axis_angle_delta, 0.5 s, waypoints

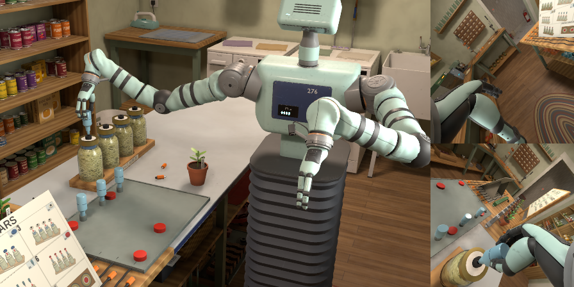R 165 -756 275, -1 -2 -100, 100 -1 -1, 23, tips 12 22 104, 20 56 105, 4 59 105. L 554 109 322, 0 0 -100, -100 0 0, 81, tips 13 10 103, 18 -89 104, 3 -90 105. Base. Camera 1640 263 901, -87 -31 -39, -34 94 2

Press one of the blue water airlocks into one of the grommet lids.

right position: 0.0 0.1 -0.9; rotation: -0.46 -0.89 0.00 1.2; gripper: 0.9; thumb: 0.7 3.3 -1.5; index: -0.4 -2.1 -0.9; middle: 0.0 -1.2 -0.4
left position: 0.0 0.0 0.0; rotation: -0.06 -1.00 -0.02 0.1
base: 0.0 0.0 0.0
